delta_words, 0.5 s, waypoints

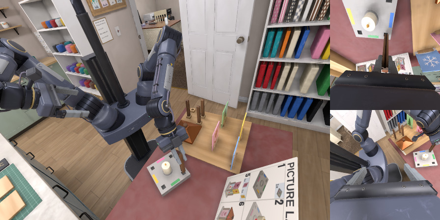R -364 261 426, 46 66 59, 54 31 -78, 110. L -31 520 317, 23 89 -39, 86 0 51, 15. Base. Camera 663, -12 63 77, 98 18 0

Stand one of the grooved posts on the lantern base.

R right 0 L down 1 away 1 close 15 B500500500
